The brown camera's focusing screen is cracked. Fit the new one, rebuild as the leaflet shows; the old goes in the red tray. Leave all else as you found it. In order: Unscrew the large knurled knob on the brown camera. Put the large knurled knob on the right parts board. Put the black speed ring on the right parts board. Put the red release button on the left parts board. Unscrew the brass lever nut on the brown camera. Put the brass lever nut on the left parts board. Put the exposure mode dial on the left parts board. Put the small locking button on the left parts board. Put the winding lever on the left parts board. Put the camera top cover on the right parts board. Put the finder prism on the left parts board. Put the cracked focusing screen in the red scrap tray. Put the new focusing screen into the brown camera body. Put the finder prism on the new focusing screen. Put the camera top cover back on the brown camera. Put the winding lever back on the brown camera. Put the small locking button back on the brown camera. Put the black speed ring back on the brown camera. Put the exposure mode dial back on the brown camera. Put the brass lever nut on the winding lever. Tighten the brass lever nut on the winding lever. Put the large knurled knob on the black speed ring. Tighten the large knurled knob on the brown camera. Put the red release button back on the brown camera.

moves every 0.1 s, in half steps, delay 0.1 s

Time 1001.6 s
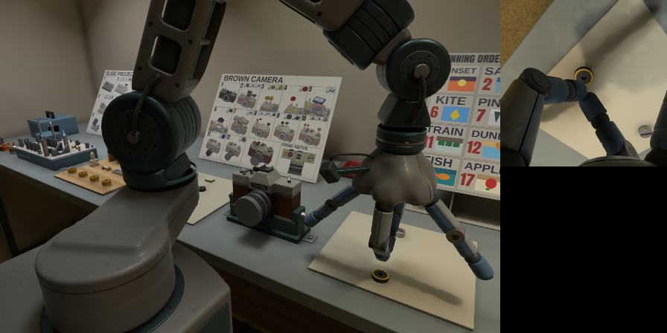C520 R547573352500600500557500582000t500491654i620500641m500507652r380500641e488466363

Rr498500498
hold
hold
Rm500501500
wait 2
R500516500
R500530500
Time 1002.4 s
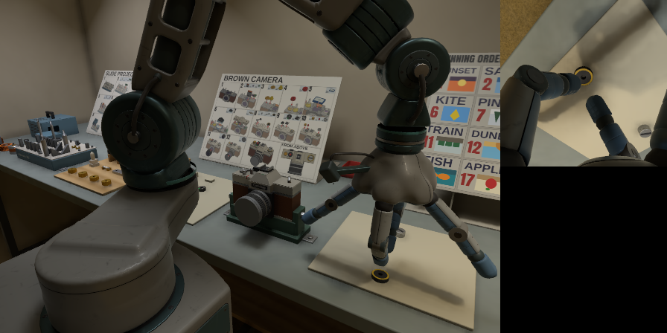C520 R547573352500600500557500582015t500483657i624500638m500517657r376500638e488466363

R500534500
R500528500
R498518501
R500510500
R500504500
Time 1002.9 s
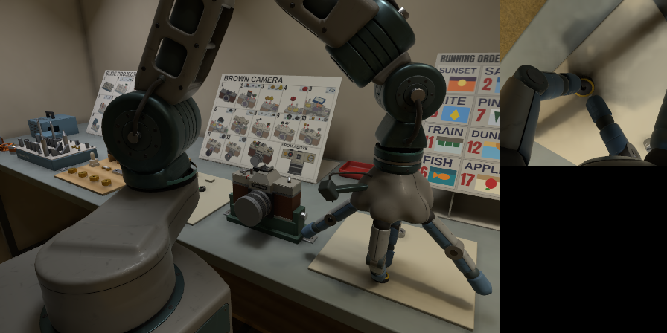C520 R547580352500600500557500582015t500483657i624500638m500517657r376500638e492468362

hold
hold
Rt500504500m500495500
hold
Rt500504500m500495500
Rt500504500m500495500
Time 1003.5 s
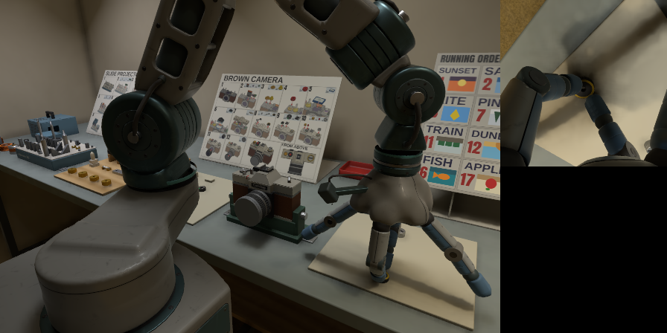C520 R547580352500600500557500582010t500485657i624500638m500514657r376500638e493468362

Rt500504500m500495500
Rt500501500m500498499
Rt500504497i498500501m500494496r502500502
Rt500507495i495500504m500489493r505500504
Rt500508495i493500506m500487492r507500506
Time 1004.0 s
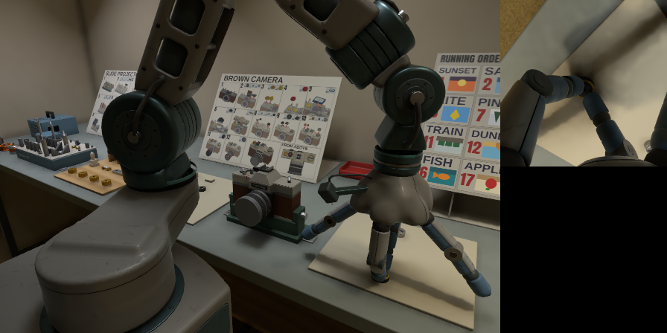C520 R547580352500600500557500582006t500487658i624500638m500512658r376500638e492468362

Ri493500505m500487493r507500505
Ri493500505r507500505
Ri493500505r507500505
Ri493500505r507500505
R500498500i493500505r507500505
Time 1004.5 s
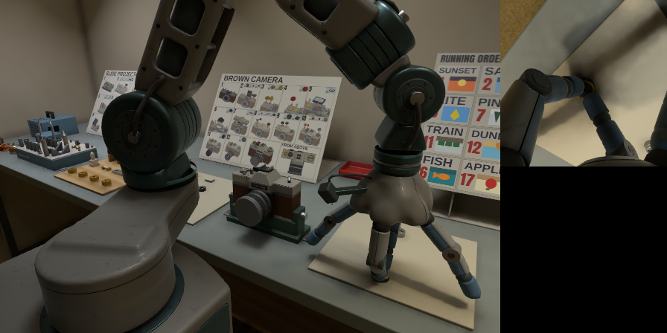C520 R547580352500600500557500582006t500487657i613500647m500513658r387500647e493468362

R500486500i493500505r507500504
R500470500i493500504r507500504
R497444502i492500504r507500504
R493426508i493500504
R485420517i494500503r505500503
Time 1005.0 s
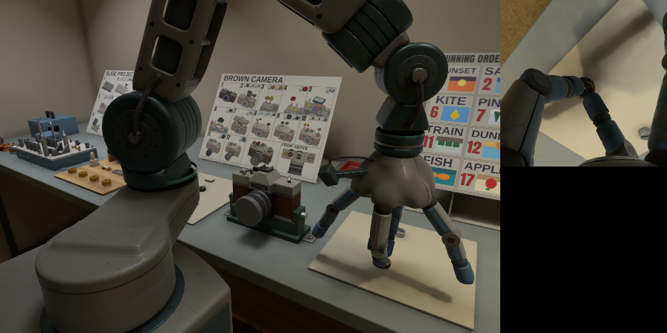C520 R546572353500600500557500582006t500487657i602500653m500513658r397500653e489466363

R479424525r505500503
R469430535
R461438544
R451448554
R446458561
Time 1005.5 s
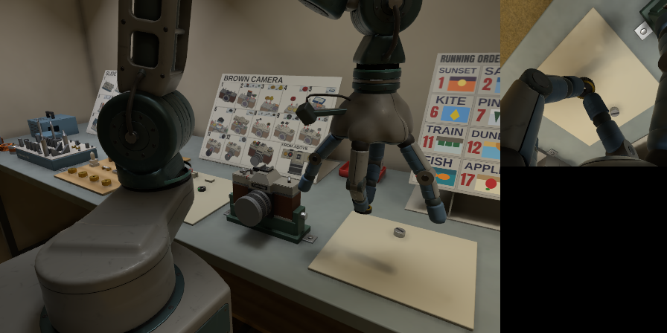C520 R539553361501600500557500582006t500487657i598500656m500513658r403500656e473462366

R436464571
R427468578
R425474579
R433484573
R451502557
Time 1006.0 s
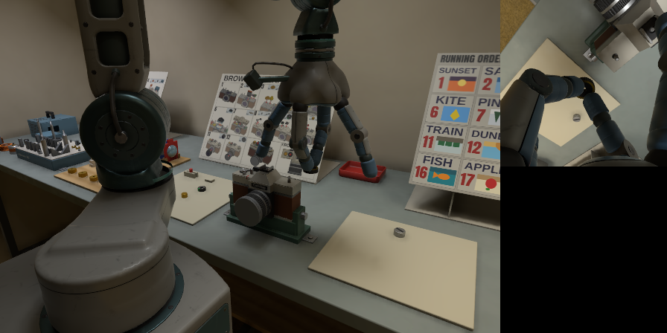C520 R521545380501600500557500582006t500487657i598500656m500513658r403500656e454461368

R467516539
R482524519
R495524507
R500514500
hold
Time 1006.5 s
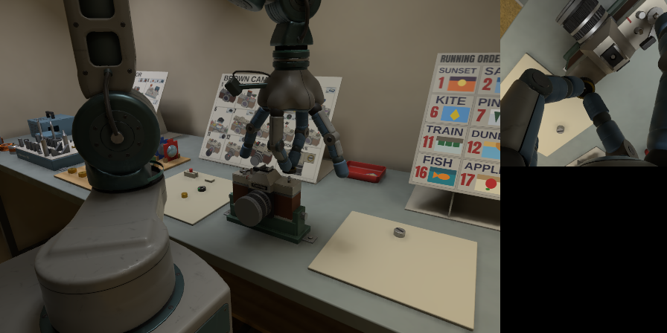C520 R515549388500600500557500582006t500487657i598500656m500513658r403500656e449461367

hold
R500500500
hold
R500502500
R500504500
R500506500
R500506500
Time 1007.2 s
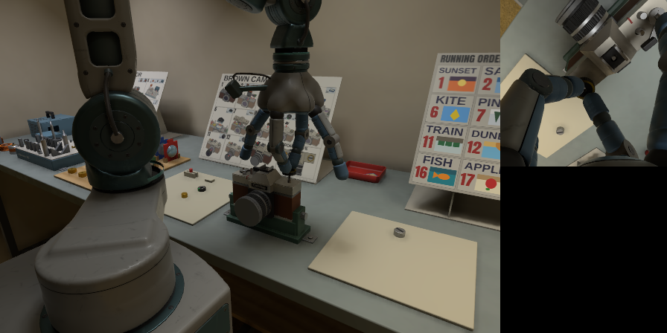C520 R515550387500600500557500582006t500487657i598500656m500513658r403500656e450461367

R499506498
R499506498
R500508500
R500508500
R500508500
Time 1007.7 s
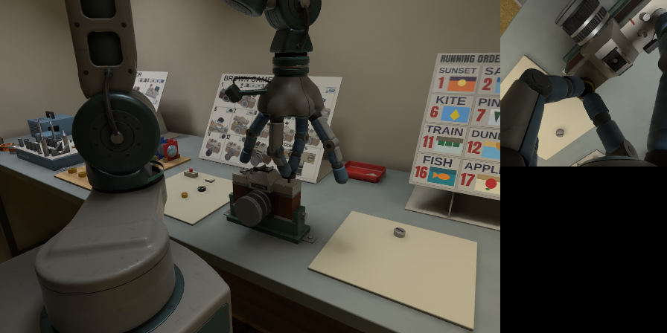C520 R515552387500600500557500582006t500487657i598500656m500513658r403500656e450461368

R502508499
R502506499
R500504500
R500504500
R500504500
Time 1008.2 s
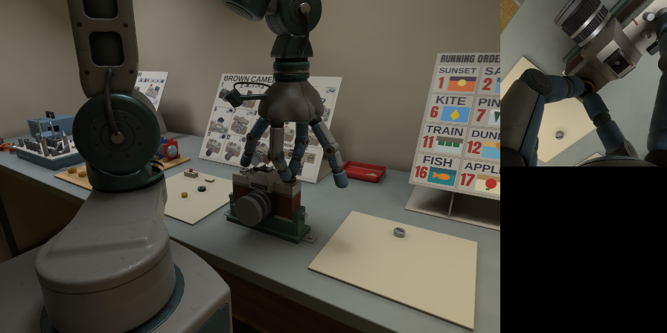C520 R515553387500600500557500582006t500487657i598500656m500513658r403500656e451461368

R500504500
R500504500
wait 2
Rt500506497i502500499m500489494r497500498
Rt500501498i512500493m500496496r487500493
Rt500496500i520500488m500504499r482500489
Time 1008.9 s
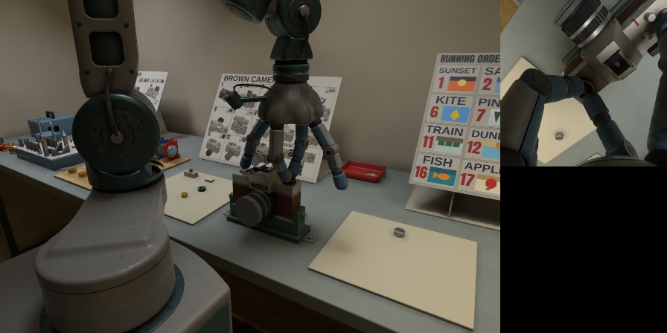C520 R515554387500600500557500582006t500487657i598500656m500513658r403500656e451461368

Rt500494501i519500488m500506500r481500488
Rt500494501i514500490m500507501r485500489
Rt500495501i510500492r489500491
R500494500t500498500m500502500
R500480500
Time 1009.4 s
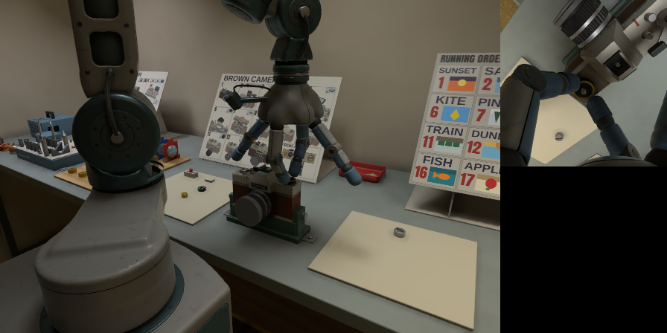C520 R515554387500600500557500582019t500481657i620500641m500519657r379500641e451461368

R495470507500496500500t500501500
R482468519500492500500
R461478538500484500500t500505500m500496500
R439498561500474500500
R424516578498464501500t500501500m500499500
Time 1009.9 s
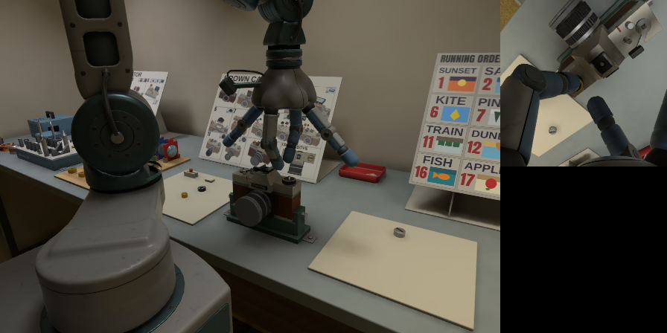C520 R511548391500600500552500585018t500482657i624500638m500519657r376500638e447461367

R417526586498460501500t500508496i499500501m500487494r501500501
R416532587501458502500t500501500i500500499m500499500r500500499
R416534587503458500500t500509496i498500502m500487494r502500501e489502519
R416534587503458500500t500514492i495500505m500480487r505500504
R416536587501456502500t500498501i501500499m500503501r499500499
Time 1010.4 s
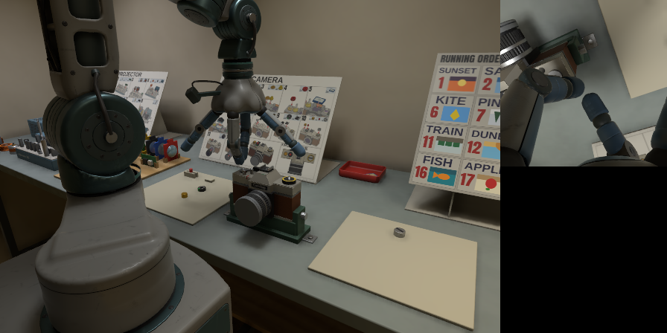C520 R492554411500600499523501597004t500488656i623500639m500511655r377500639e442461368

R420540583501458502500t500494504m500508505r498500499
R425544579503462500500t500493504i503500497m500509505
R434546568503472500500t500497502m500505503r498500499
R451548551503484500500t500499500
R470542534503494500500
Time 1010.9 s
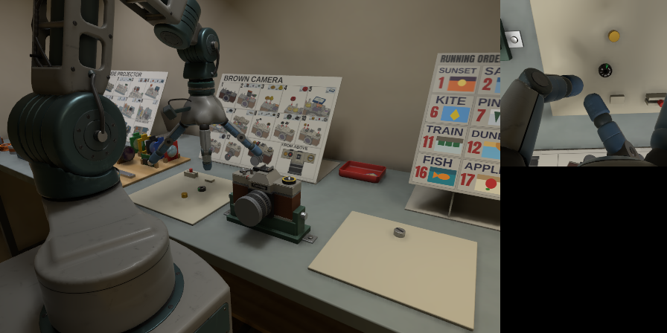C520 R470565434500600499485501599009t500486658i624500638m500514657r376500638e443464379

R485532517
R495518507
R501508502
hold
hold
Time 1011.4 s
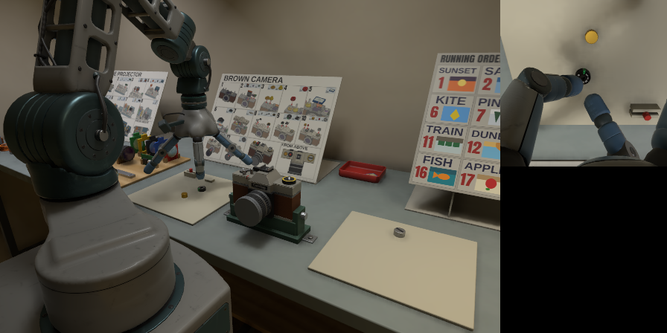C520 R465573439500600500482500598010t500486657i624500638m500514657r376500638e443466385

hold
hold
R502514499500504500500
R502530499500508500500
R500534500500508500500
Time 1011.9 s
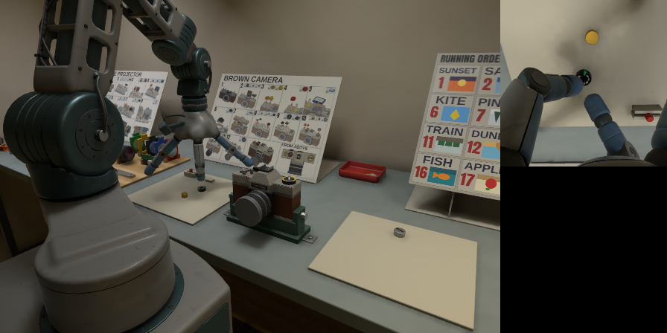C520 R465575439500600500484500599010t500486657i624500638m500514657r376500638e443466385

R500528500500504500500
R500518500
R500510500
hold
hold
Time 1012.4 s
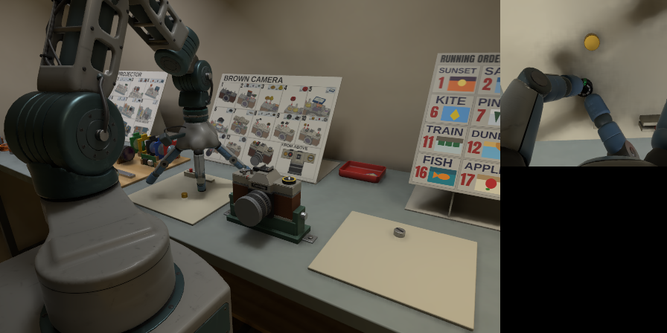C520 R465580439500600500487500599010t500486657i624500638m500514657r376500638e445468389

Rt500505500m500495500
hold
Rt500505500m500495500
Rt500505500m500495500
Rt500502499m500497498
Rt500506496i496500504m500490494r502500502
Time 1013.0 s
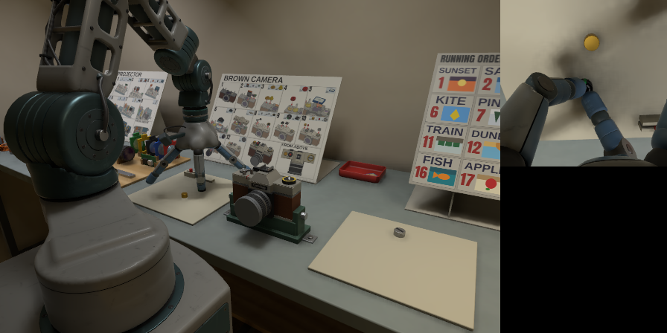C520 R465580439500600500487500599001t500490658i624500638m500510658r376500638e445468388

Rt500510493i493500506m500484489r506500505
Rt500512493m500482489r507500506
Ri493500505m500482489r507500506
Ri493500505r507500505
Ri493500505r507500505
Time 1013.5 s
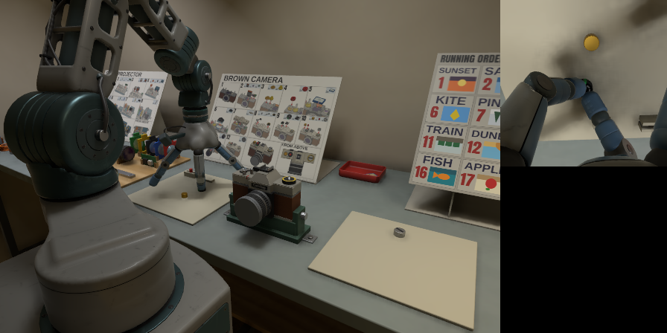C520 R465580439500600500487500599001t500490657i616500645m500510657r383500644e445468389

Ri493500505r507500505
Ri493500505r507500505
Ri493500504r507500505
R500492500i493500504r506500504
R502478499i493500504r503500502
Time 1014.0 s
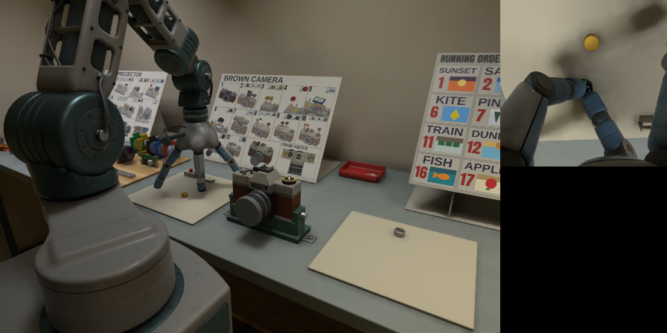C520 R465580439500600500487500599001t500490657i606500652m500510657r393500652e445468389

R505458493i493500503r501500500
R512442486
R523432471500498500500
R535432457500494500500i499500501r503500502
R548436442498490501500r505500502
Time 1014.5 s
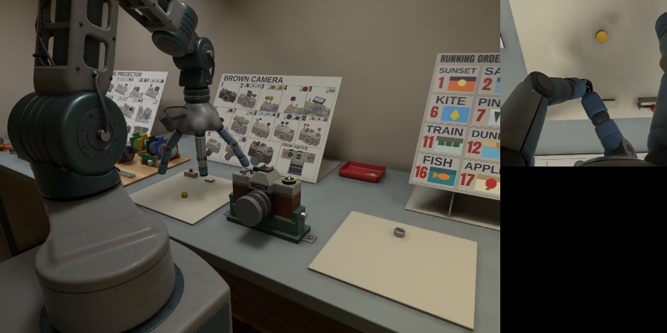C520 R469567435500600501485499599001t500490657i598500655m500510657r395500652e443464380

R561440429497486500500
R570442417497486500500
R575446411498484501500r503500501e483496455
R575452411498484501500
R570458414497486500500
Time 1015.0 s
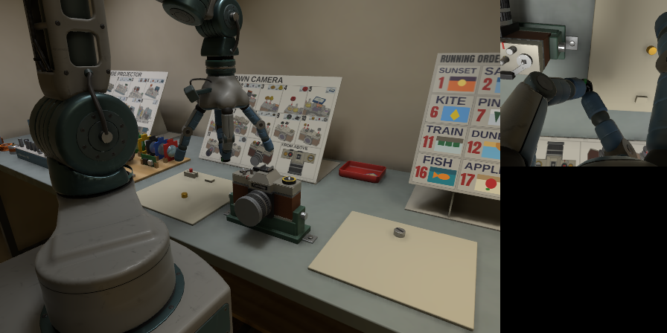C520 R485551414499600501473499596001t500490657i598500656m500510657r401500655e440461366

R561470426499488498500
R548488442497492500500
R530504464497496500500
R515516483
R505518496
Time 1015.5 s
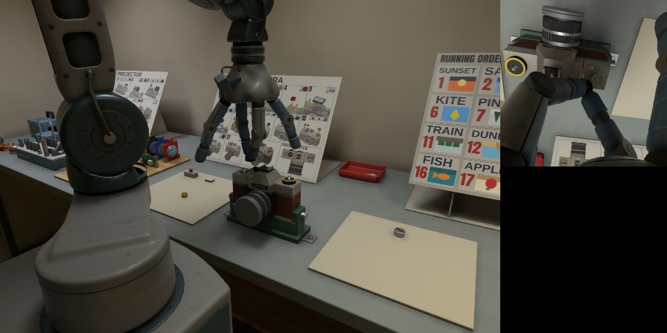C520 R498547399500600500466500594001t500490657i598500656m500510657r402500655e439461363

R500510500
hold
hold
R500500500
R500504500
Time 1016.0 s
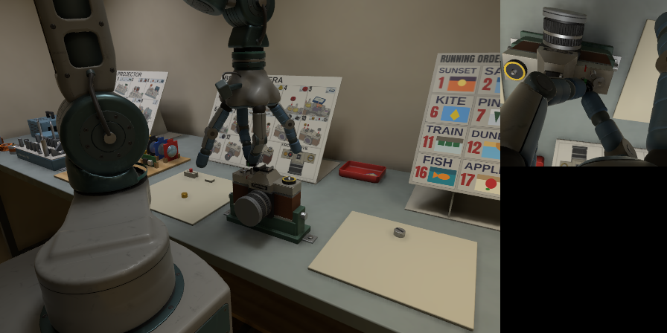C520 R498549399500600500466500594001t500490657i598500656m500510657r402500655e440461363

R500506500
R500506500
R500506500
R500506500
R500504500
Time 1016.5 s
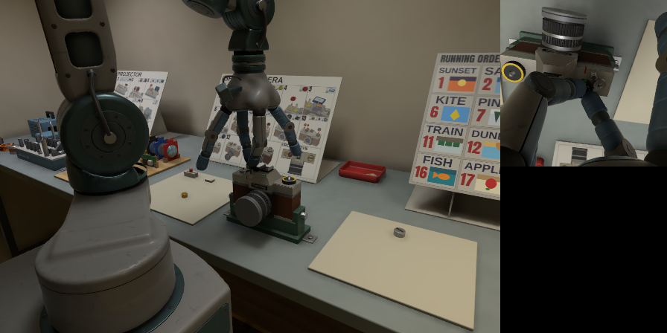C520 R498550399500600500466500594001t500490657i598500656m500510657r402500655e440461364

R499504498
R499506498
R500506500
R502506499
R502504499
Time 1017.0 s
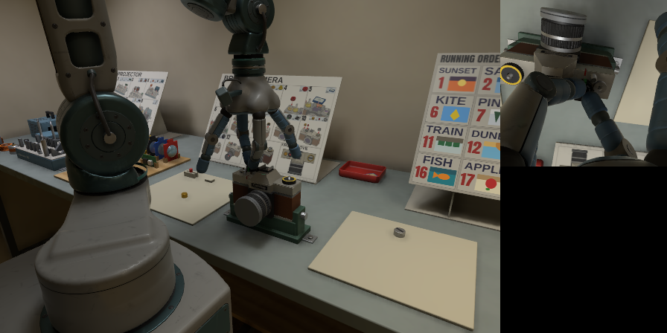C520 R498552399500600500466500594001t500490657i598500656m500510657r402500655e440461364

R500504500
R500506500
hold
R500502500
hold
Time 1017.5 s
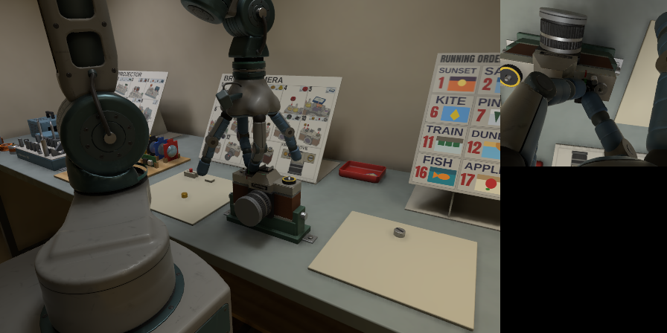C520 R498553399500600500466500594001t500490657i598500656m500510657r402500655e441461364

hold
R500506500t500517490m500474483
R500510500t500519488m500472480
R500512500m500471480
R500516500
hold
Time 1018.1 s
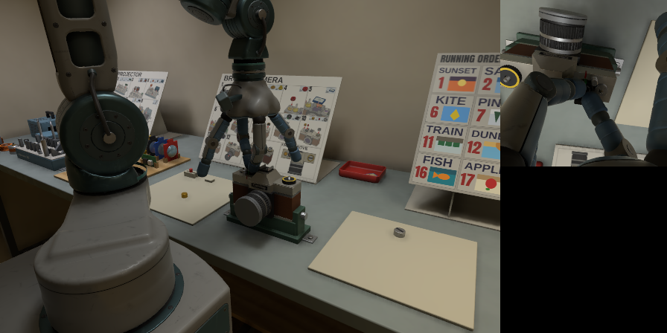C520 R498554399500600500466500594001t500490657i598500656m500510658r402500655e441461364

hold
R499506498
R499500498
R499498498
R499496498
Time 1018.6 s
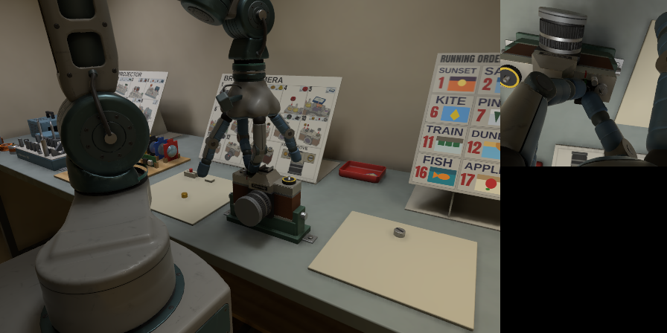C520 R498554399500600500466500594001t500490657i598500656m500510658r402500655e441461364

hold
hold
hold
R500500500
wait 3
Rt500518489i501500499m500472481r499500500
Rt500511493i510500494m500482488r491500495
Rt500501498i517500490m500496497r480500488
Rt500497500i520500488m500503500
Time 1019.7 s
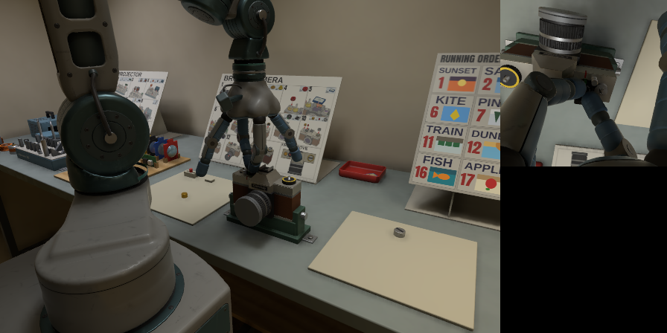C520 R498554399500600500466500594001t500490657i602500653m500510657r398500653e441461364

Rt500496500i517500488m500504500r485500490
Rt500496501i512500490m500505501r489500491
R500494500t500498501m500502501
R500482500500498500500
R496472501t500501500
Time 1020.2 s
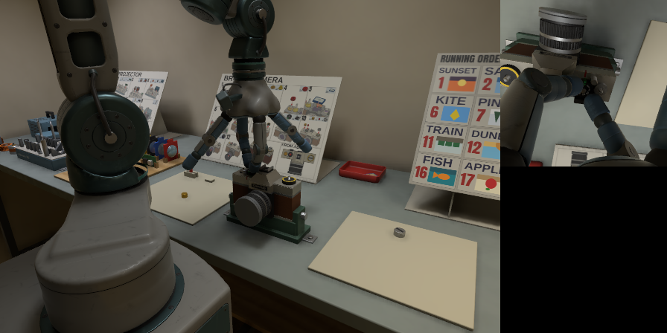C520 R498553399500600500466500594009t500486658i623500639m500514658r377500639e441461364

R486470508500496500500
R469480522500492500500t500499500m500501500
R445502541500486500500t500499500
R425520554500482500500
R413534564500480500500
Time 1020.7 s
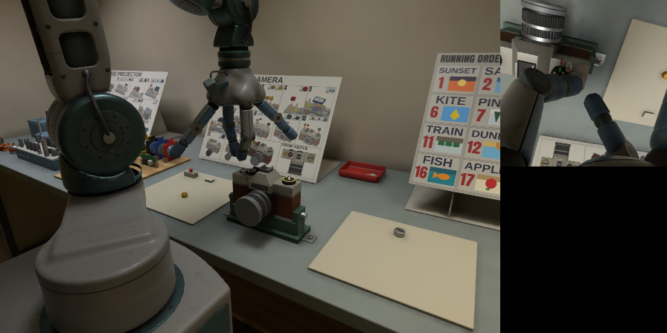C520 R489549405500600500458500591010t500485658i624500638m500514658r376500638e437461362

R410542566501478502500
R411546565501476502500
R413548561501478502500
R421550558503480500500
R432550549503482500500
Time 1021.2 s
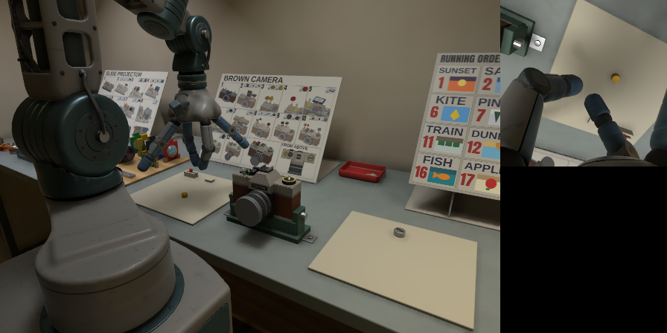C520 R468559420500600499443501582010t500485658i624500638m500515658r376500638e437461365

R448550538
R464544526501494502500
R483532514
R494520505
hold
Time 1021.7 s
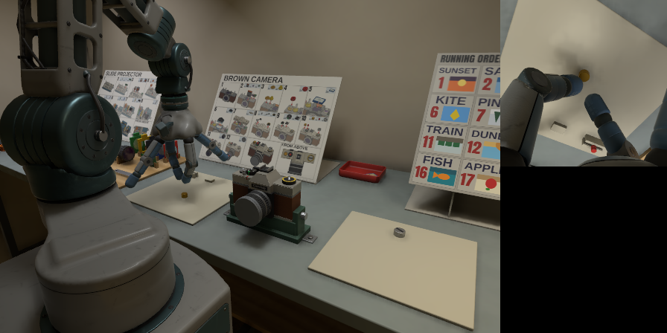C520 R456572430500600499436501576010t500485658i624500638m500515658r376500638e438463375

hold
hold
hold
R501516502
R501532502
R503536500
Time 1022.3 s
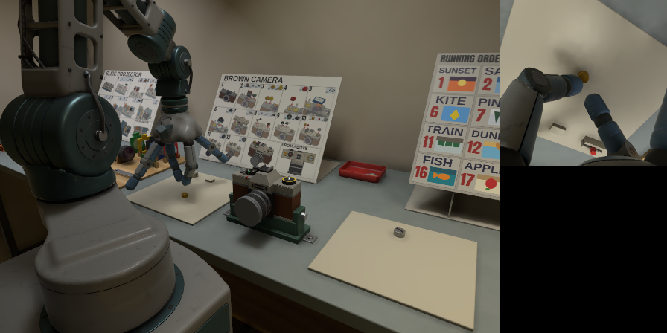C520 R456573430500600500436500576010t500485658i624500638m500515658r376500638e438463377

R502528499e500510516
R499518498
R498508501
hold
R502500499
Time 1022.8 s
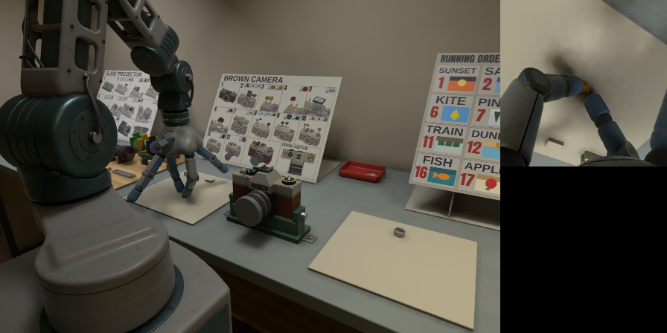C520 R456580430500600500436500576010t500485658i624500638m500515658r376500638e439465381

Rt500505500m500494500
hold
Rt500505500m500494500
Rt500506500m500499499
Rt500509495i499500501m500486492r502500502
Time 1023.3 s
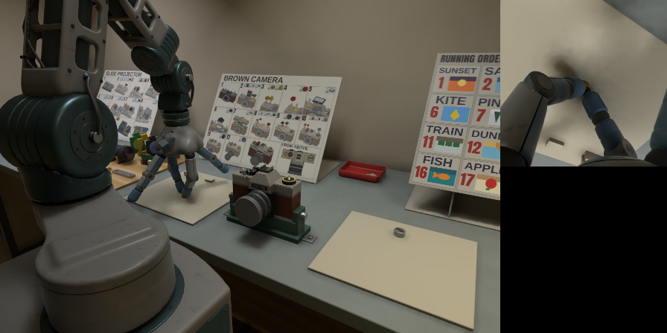C520 R456580430500600500436500576003t500489658i624500638m500511658r376500638e439465380

Rt500517489i496500504m500473482r506500505
Rt500521484i493500506m500465474r507500506
R500502500i493500506r507500505
Ri493500506r507500505
Ri493500505r507500505
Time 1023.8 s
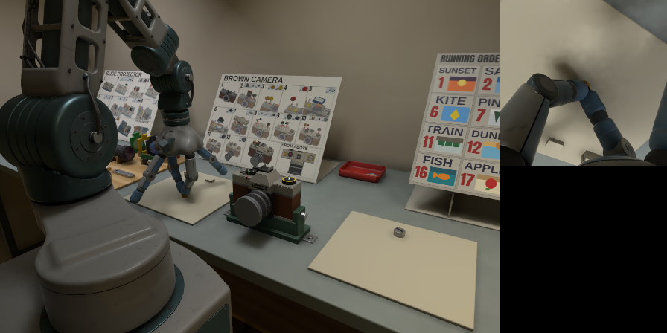C520 R456580430500600500436500576000t500493656i618500643m500508657r382500643e439465380

Ri493500505r507500505
Ri494500504r507500505
R500494500i493500505r507500505
R502480499i493500504r507500504
R506460498i495500503r508500504
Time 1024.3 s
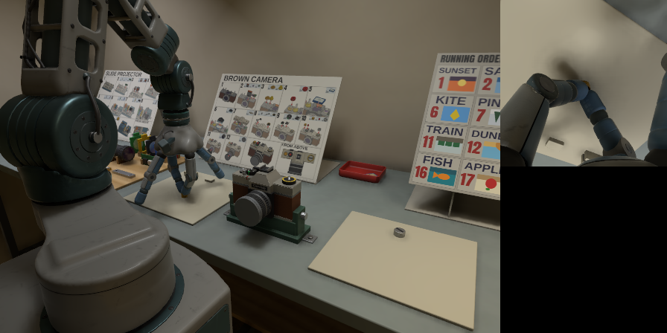C520 R456579430500600500436500577000t500493656i609500650m500508657r392500650e439465380

R514444492i499500500m500466474r506500503
R526436482500488500500i498500501r506500503
R541434471500468500500i497500501
R556436461500448500500i496500502
R567440452499430498500
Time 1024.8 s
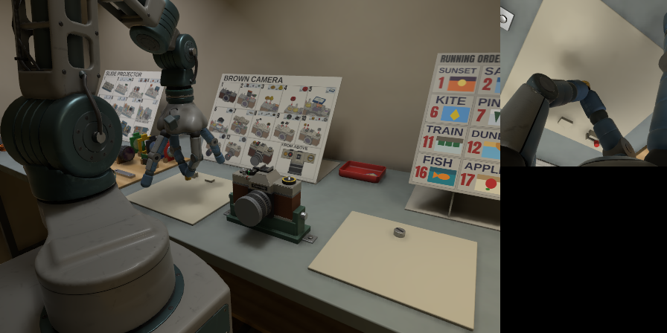C520 R461565426500600501428500569000t500493656i604500653m500508657r401500655e437462370

R579444445497416500500i496500502
R589448438497408500500
R592452435498410501500e501502482
R586458438499416498500
R572472449499432498500
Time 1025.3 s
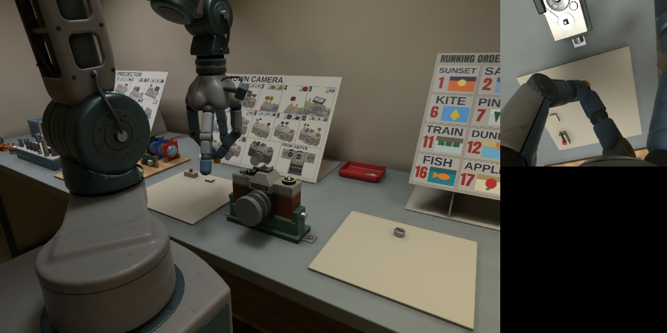C520 R482551411500600501400500503000t500493656i599500655m500508657r402500656e437461360

R556490461497454500500
R537506476497474500500
R514516489499488498500
R503516498
hold
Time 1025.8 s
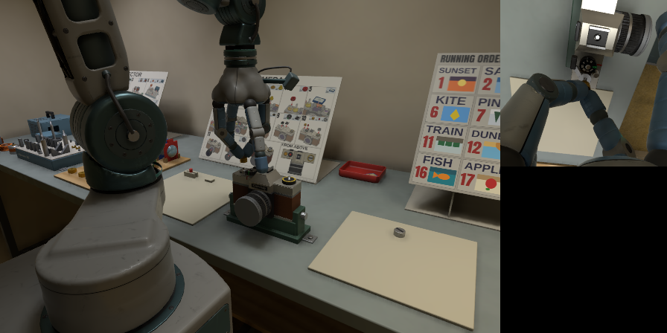C520 R494548403500600500406500466000t500493656i598500656m500508657r402500656e439462360

hold
hold
R499500498
R499504498
R499506498
R500506500
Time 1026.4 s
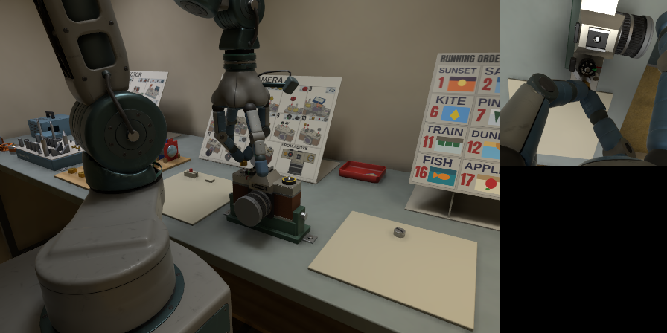C520 R494550402500600500406500466000t500493656i598500656m500508657r402500656e440462360

R500506500
R500506500
R500504500
R500504500
hold
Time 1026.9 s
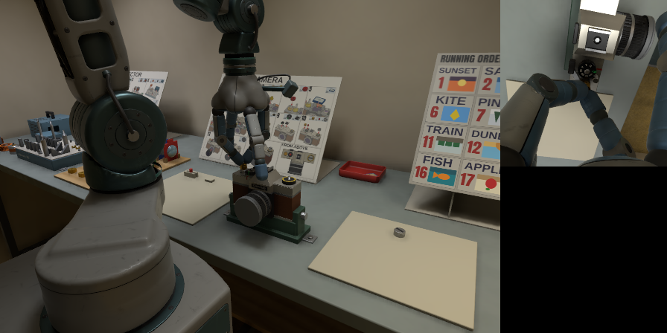C520 R494551402500600500406500466000t500493656i598500656m500508657r402500656e440462360

hold
hold
R500500500500550500500
R500502500500600500500
R500502500500622500500
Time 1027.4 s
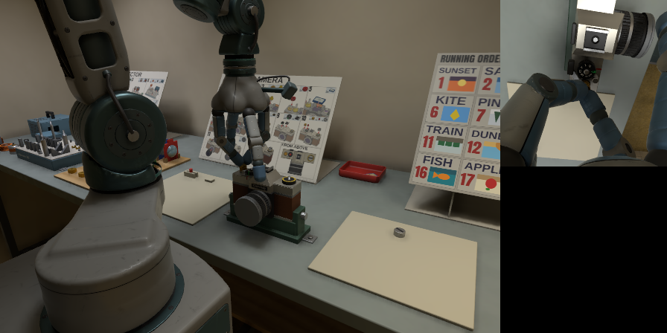C520 R493552402500600500402500478000t500493656i598500656m500507657r402500656e440462361

R500502500500622500500
R500502500500622500500
R500502500500624500500
R500502500500624500500
R500502500500622500500
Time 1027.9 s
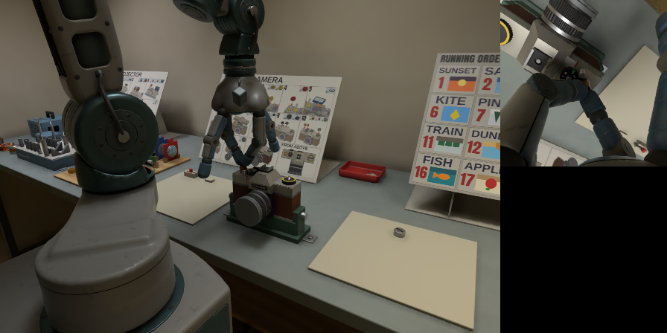C520 R493552402500600500437500578000t500493656i598500656m500507657r402500656e439461362

R501502502500622500500
R501502502500624500500
R501502502500624500500
R501502502500622500500
R501502502500622500500
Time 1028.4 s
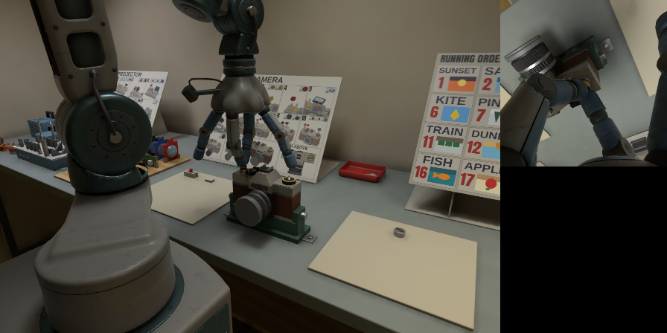C520 R493552402500600500543500590000t500493656i598500656m500507657r402500656e439461363

R500502500502624499500
R500502500502624499500
R501502502502622499500
R503502500501622502500
R503502500501624502500
